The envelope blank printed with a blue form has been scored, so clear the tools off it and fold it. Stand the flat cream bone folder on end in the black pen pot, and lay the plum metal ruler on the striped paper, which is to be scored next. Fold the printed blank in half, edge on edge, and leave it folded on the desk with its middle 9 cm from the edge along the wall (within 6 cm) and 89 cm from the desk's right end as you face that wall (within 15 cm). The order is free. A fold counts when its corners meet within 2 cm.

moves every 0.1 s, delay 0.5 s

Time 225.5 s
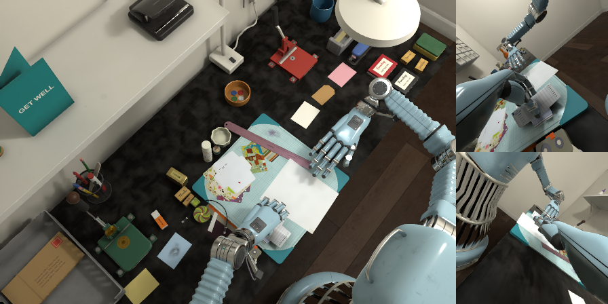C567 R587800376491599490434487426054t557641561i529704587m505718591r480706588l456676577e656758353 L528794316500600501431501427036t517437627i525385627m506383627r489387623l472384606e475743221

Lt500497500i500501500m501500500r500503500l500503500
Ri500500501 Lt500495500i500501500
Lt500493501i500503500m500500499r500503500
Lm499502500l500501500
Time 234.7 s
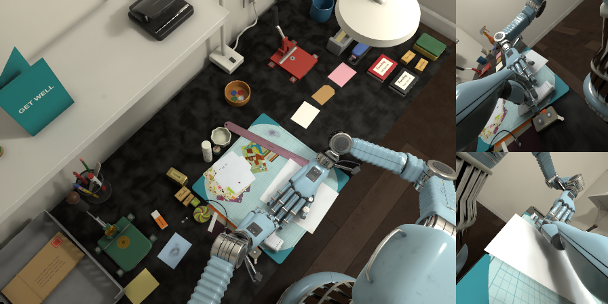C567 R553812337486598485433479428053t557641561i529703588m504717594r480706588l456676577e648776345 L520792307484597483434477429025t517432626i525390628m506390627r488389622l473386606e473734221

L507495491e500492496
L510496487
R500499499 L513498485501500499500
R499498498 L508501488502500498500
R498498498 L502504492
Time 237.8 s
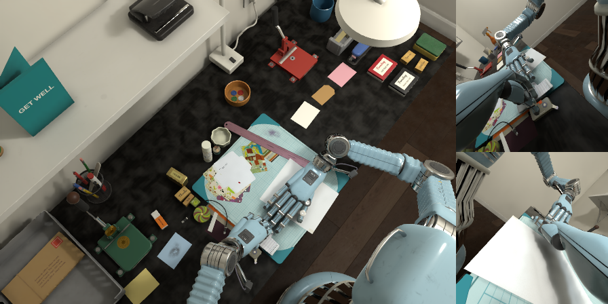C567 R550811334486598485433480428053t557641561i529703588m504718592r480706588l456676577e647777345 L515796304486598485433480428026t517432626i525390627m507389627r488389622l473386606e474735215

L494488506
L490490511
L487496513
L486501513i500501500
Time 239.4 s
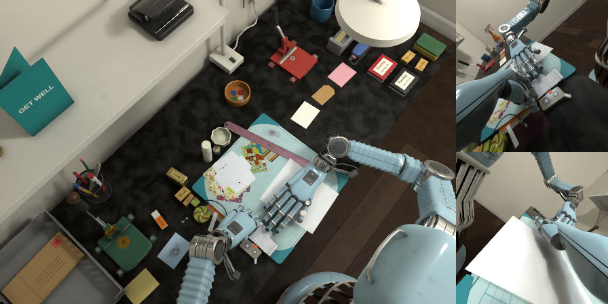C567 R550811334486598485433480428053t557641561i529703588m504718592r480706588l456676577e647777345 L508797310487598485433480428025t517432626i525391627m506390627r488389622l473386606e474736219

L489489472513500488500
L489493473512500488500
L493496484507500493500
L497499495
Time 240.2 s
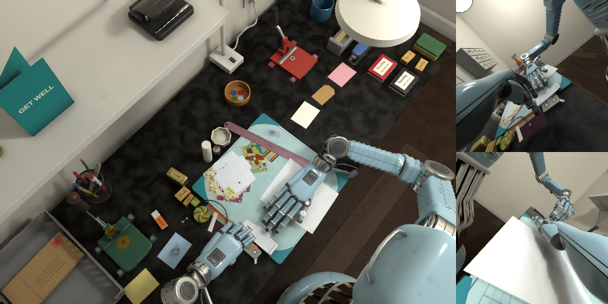C567 R550810334486598485433479428053t557641561i529703588m504718592r480706588l456676577e647777345 L503784296514598517433522429026t517432626i525389628m507390628r488389622l473386606e481739192

R516485523503501497500
R523492534503502498500
R525496538502502498500
R524497536502502497500
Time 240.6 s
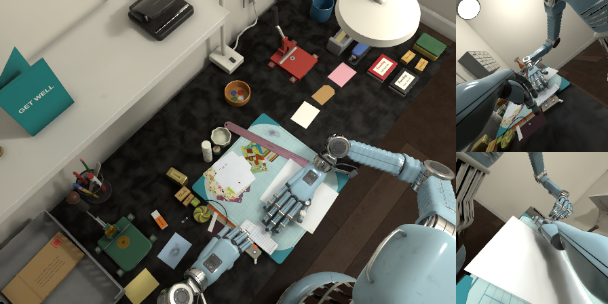C567 R550810335487598485433480428053t557641561i529703588m504718592r480706588l456676577e647775346 L503784296515597517433522429026t517432626i525389628m507390628r488389622l473386606e480739192

R519501528502502497500
R513506518502501498500
R507511509
R502514504
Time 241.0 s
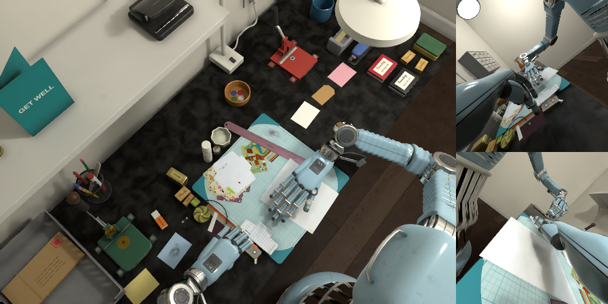C567 R558805346490599490431486429053t557641561i529703588m504718592r480706588l456676577e652768349 L503784296515597517433522429026t517432626i525389628m507390628r488389622l473386606e480739192

R498514500
R495511498
R492506497
R489504497
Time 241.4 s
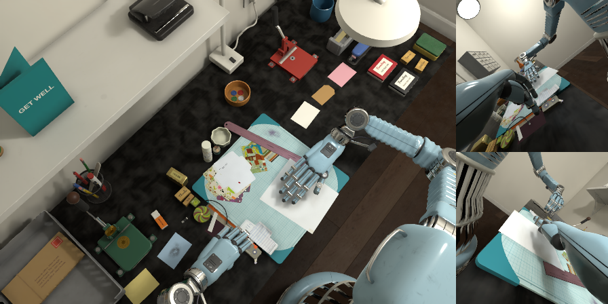C567 R566806357492599493429490430053t557641561i529703588m504718592r480706588l456676577e654766350 L503784296515597517433522429026t517432626i525389628m507390628r488389622l473386606e480739192

R486503496m500498503
R486501496i499500502m500497504
R489498497r500499500
R492493498i499500500m500497505
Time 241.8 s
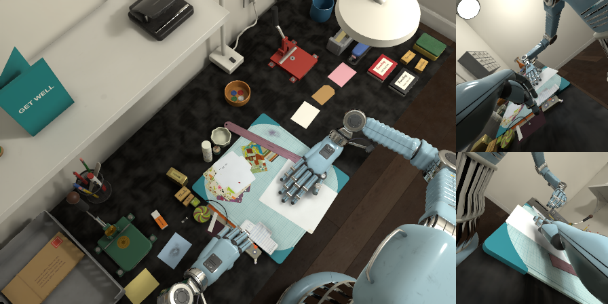C567 R564811357492599493429489430054t557641561i530704587m505719589r480706588l456676577e652768349 L503784296515598517433522429026t517432626i525389628m507390628r488389622l473386606e480739192

R496485498i500499501
R500478498m500500501
R504477499i500501499m500501499r500501500
R506481499m500501498
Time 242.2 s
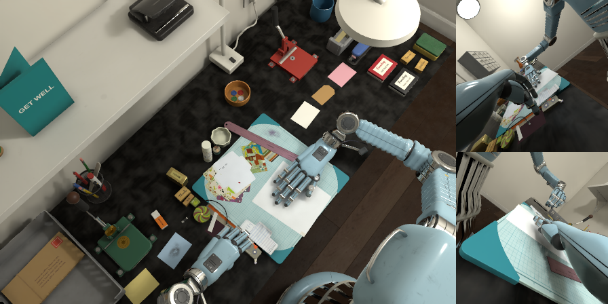C567 R558811356492599492429489430054t557641561i529704587m505719589r480706588l456676577e648770350 L503784296515598517433522429026t517432626i525389628m507390628r488389622l473386606e480739192

R505490499
R502497499i500501498
Ri500500499
Ri500500499
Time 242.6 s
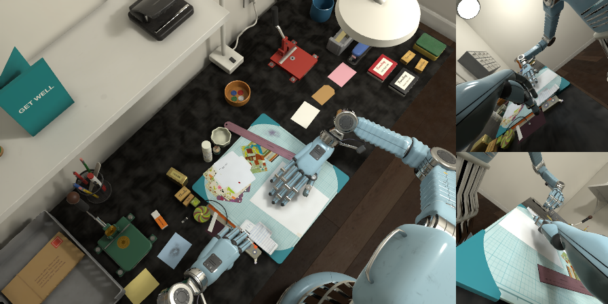C567 R557804355493600493429490430053t557641561i529703588m505717593r480706588l456676577e649766352 L503784296515597517433522429026t517432626i525389628m507390628r488389622l473386606e480739192

R499500501500501500500
R498500505500504500500i500500501e503497501
R496500509500508500500
R495501514500513499500i500499500
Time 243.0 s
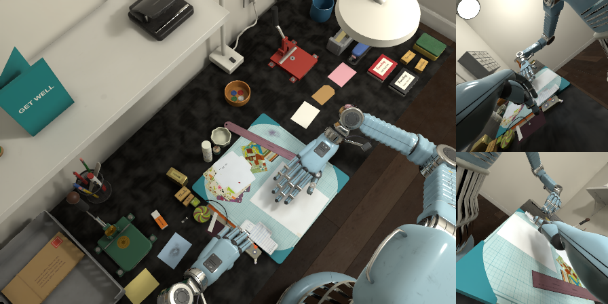C567 R559800355493600493429490430054t557641561i529705586m505718592r480707588l456676577e650765352 L503784296515597517433522429026t517432626i525389628m507390628r488389622l473386606e480739192

R493501518501516499500i500497504
R492501520501517500500i500499501
R492502520501517500500i500501499
R492502519501517499500
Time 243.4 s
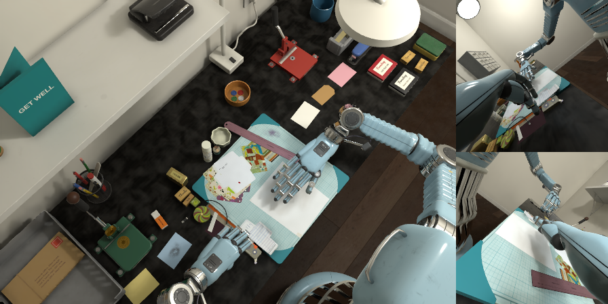C567 R558800356493600493426490434054t557641561i529705586m505718591r480706588l456676577e651764352 L503784296515597517433522429026t517432626i525389628m507390628r488389622l473386606e480739192

R492502519501517499500
R493503516501515500500
R494505512501512500500
R494513509501507500500
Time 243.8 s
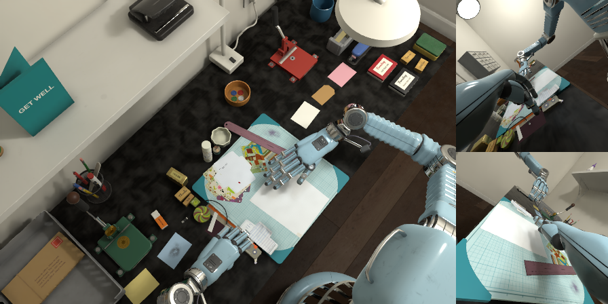C567 R555801365493600496412492454053t557641561i529703589m505718591r480706588l456676577e654764351 L503784296515597517433522429026t517432626i525389628m507390628r488389622l473386606e480739192

R495519507
R497518504
R499513501
R500507502500498500500
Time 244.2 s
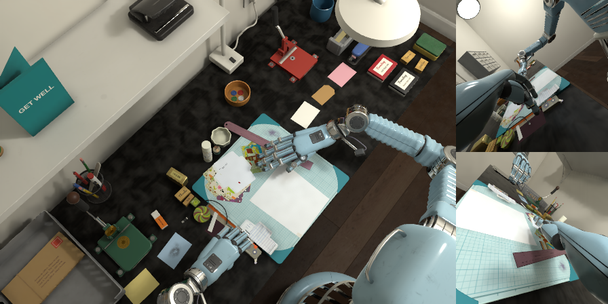C567 R552802373494600498403493476054t557641561i529704587m505718591r480706588l456676577e655764350 L503784296515597517433522429026t517432626i525389628m507390628r488389622l473386606e480739192

R500503504500496499500
R498502509500491499500m500498504
R496502513500486498500m500498505r500499500
R494501515501484498500 L500500500500500499500
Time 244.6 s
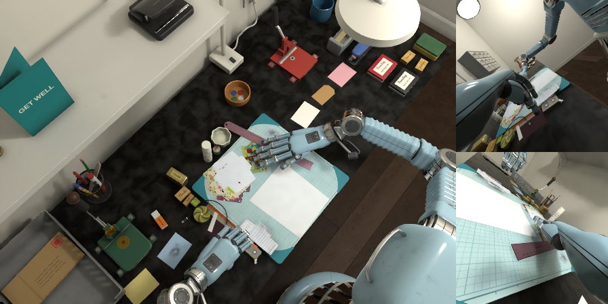C567 R550809375493600499402493480054t557641561i529704587m505718590r480706588l456676577e653768349 L503784296515597517433522429026t517432626i525389628m507390628r488389622l473386606e480739192

R494501515501484498500m500497506r500499501 L500500500
R493501515500485498500m501496506
R493501513501486498500m501496507
R495499507501491498500
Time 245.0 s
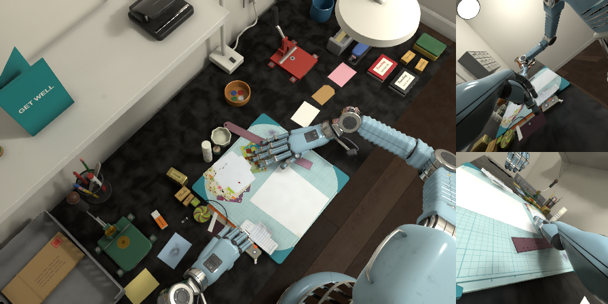C567 R549810378492600498405492470055t557641561i529705587m504720588r480707587l456676577e646768353 L503784296515597517433522429026t517432626i525389628m507390628r488389622l473386606e480739192

R499496502m501496507
R501488500
R501479500
R500468495500499500500m500500499
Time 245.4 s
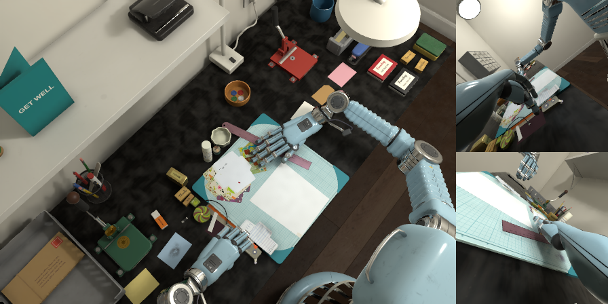C567 R546810385492600496415491448055t557641561i529704587m504719590r480706588l456676577e630766359 L503784296516597517434523429026t517432626i525389628m507390628r488389622l473386606e480740192

R500460487498498502500m500502496e511487504
R500462477496498505500
R500468469494497507500
R501472467493497508500m499501499
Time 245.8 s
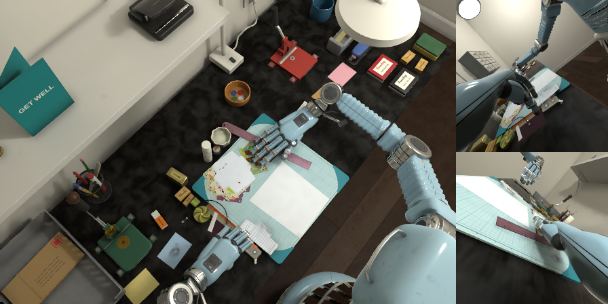C567 R545806386494600496417493444053t557641561i529704587m505715596r481706588l456676577e629764361 L503784296516597517434523429026t517432626i525389628m507390628r488389622l473386606e480740192

R501475469494497508500
R500481476495497506500
R500487484496498504500
R500494492
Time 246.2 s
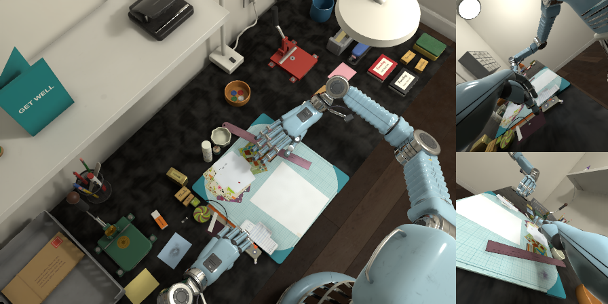C567 R545790378489599492419487442054t557641561i529704587m505717593r481706588l456676577e635761361 L503784296516597517433523429026t517432626i525389628m507390628r488389622l473386606e480740192

hold
R500499500
hold
hold
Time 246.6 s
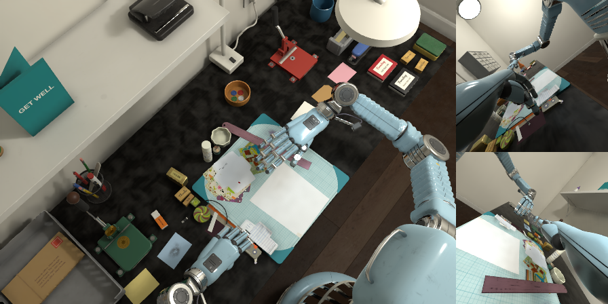C567 R544780366479597485424474440054t557641561i529704587m504718592r481706588l456676577e639763359 L503784296516597517433523429026t517432626i525389628m507390628r488389622l473386606e480740192

R500500500
Rt503498501i499498503m500499502
Rt519484513i495490514m499475527r500491513l500498502
Rt525457537i491472530m499416545r503445541l503475525
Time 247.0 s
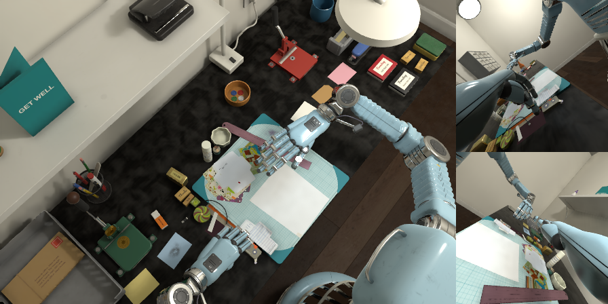C567 R544779365479596483424473440054t557641561i529704587m504718592r481706588l456676577e639763358 L503784296516597517434523429026t517432626i525389628m507390628r488389622l473386606e480740192

Rt503429556i490467529m502369509r507384527l515422533
Rt458411554i493464524m503389463r509378474l522396497
Rt439426530i496477512m505442447r507422446l517419459
Rt456456508l513467455
Rt481479498l505495479
Rt490490497i500499500r500499493l501499494
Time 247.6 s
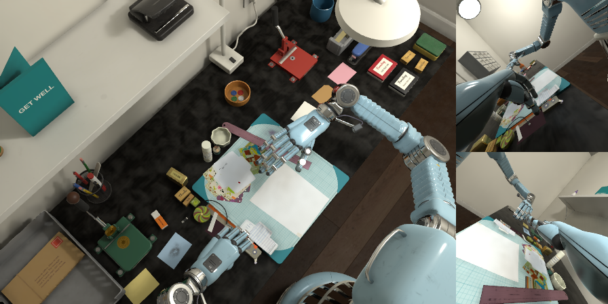C567 R544779365479596483424473440041t581613585i522685611m503657635r482669622l459659596e639763358 L503784296516597517434523429026t517432626i525389628m507390628r488389622l473386606e480740192

Rm500500499r500499497
Rr500499497
Rt499500500r500500498
hold
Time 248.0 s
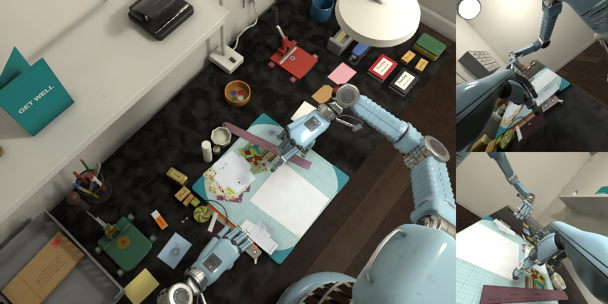C567 R544779365479596483424473440068t524528628i516656627m507569583r490564577l479561566e639763358 L503784296516597517434523429026t517432626i525389628m507390628r488389622l473386606e480740192

hold
hold
Rt500501500
hold
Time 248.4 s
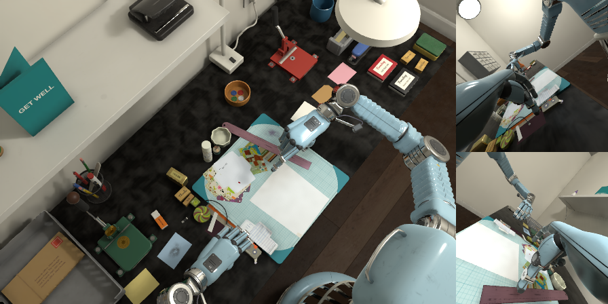C567 R544779365479596483424473440075t516521626i516655627m507569582r490562573l480560563e639763358 L503784296516597517434523429026t517432626i525389628m507390628r488389622l473386606e480740192

hold
R503500492499499501500t500507500i500493500 L502502505497500503500e496493506
R507501485498498502500t500509502i500488500 L505504510494500506500
R508501483497498503500t500511501i500488500 L508506515491500509500
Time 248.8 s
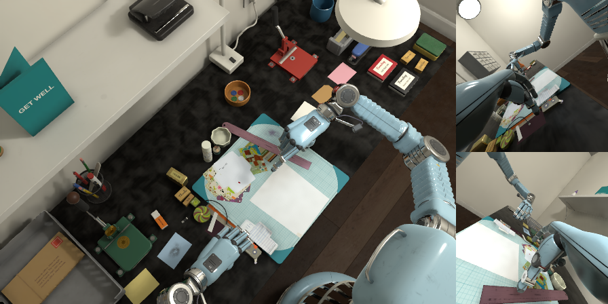C567 R544779365479596483424473440073t516523626i516655627m507569582r491563572l479560563e639763358 L503784296516597517434523429026t517432626i525389628m507390628r488389622l473386606e480740192

R508501482497498503500t500511500i500488500 L510508518488500511500
R508502482497498502500t500512500i500488500 L509508520488500511500
R508502482497498502500t500508500i500488500 L509508520488500511500
R508501482497499503500i500488500e512505491 L507508517490500511500
R508501482497498503500t500504499i500488500 L506507513492500509500
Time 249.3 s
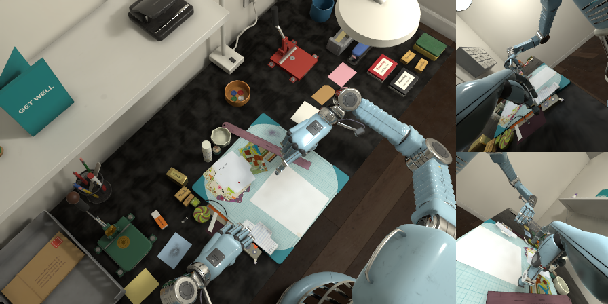C567 R546779359476595480426469440058t516531628i516643627m507569582r491563572l479560563e642766356 L505786300507599508432511427026t517432626i525389628m507390628r488389622l473386606e478737198

R508501481498498503500t500507500i500488500 L505510508496500505500
R507501482498498503500t500511500i500490500 L502513504
R507501482497498503500t500511500i500495500 L501513501
R508502482497498502500t500511499i500497500 L502511501500500500500
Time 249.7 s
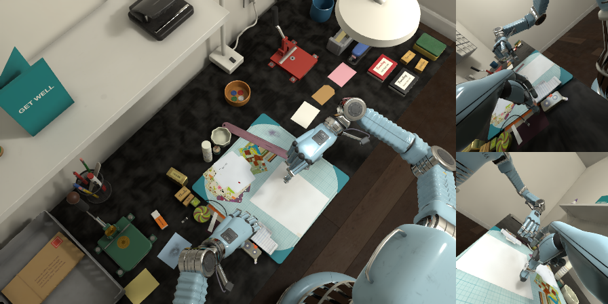C567 R550780351473593476429464440040t516542628i516628627m507569582r491563572l479560563e647768352 L508790307490599489432485428026t517432626i525389628m507390628r488389622l473386606e473734215

R508502482497498502500t499511499 L505506497
R508501482497498503500t499504500 L510502492
R508501482497498503500i500496500m500498498r500500497l501500498 L514502487e500495491
R507501482497498502500t499505499i500499500m500499500r500500499l501500500 L517502485m499499499
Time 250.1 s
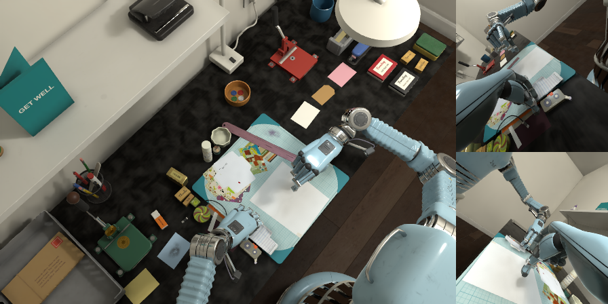C567 R553781343469591472433459439024t517552628i516615627m507570582r491563572l479560563e652772347 L509795310486598485433480429026t517432626i525389628m507390628r488389622l473386606e473735220

R507501482497498502500t499504499 L519502484
R507501482497498503500t499504499 L519502484
R508502482497498503500t499500500 L519501484
R507502482497498503500t499501500i500498500m500498497r500500497l500500498 L518502485m501500501
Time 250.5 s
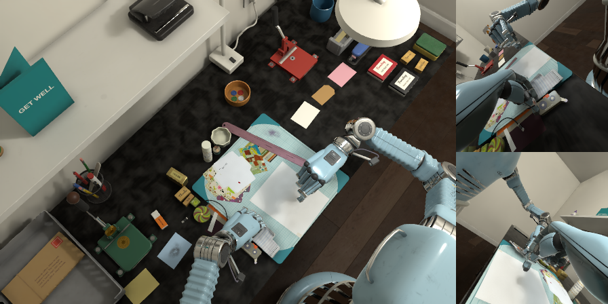C567 R556781335466588468436453439017t517558628i516613627m507570582r491563572l480561562e655775341 L513796307486598485433479429025t517432626i525391627m507390628r488389622l473386606e473735218

R506503482498498503500i500499500m500499500r500500499l500500501e507503489 L515502487i501498501
R505504482498498502500t499503500i500498500m501498497r500500498l500500499 L511501489i501497501
R504506483498498502500m501499496r500500497l501500497 L506497493
R502507483498498501500t499503499i500502500m500499500r500501501l501500501 L502491497
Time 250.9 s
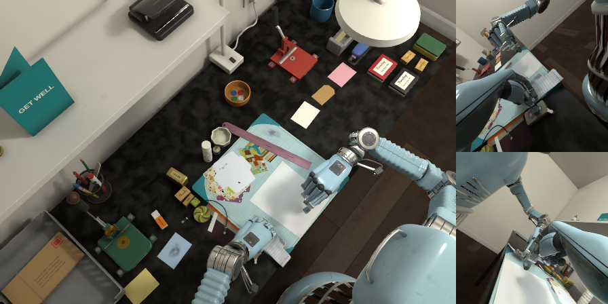C567 R559782326464586463440448439013t517562627i516613627m507570582r491563572l480560562e659778335 L521796300485598486433480428025t517432626i525391627m506390627r488389622l473386606e474734214

R500508484 L500483499501500499500i500499500
R499509485 L497478496503500497500i499501500
R498510486 L489480488507500493500
R497510487 L480485481511500490500
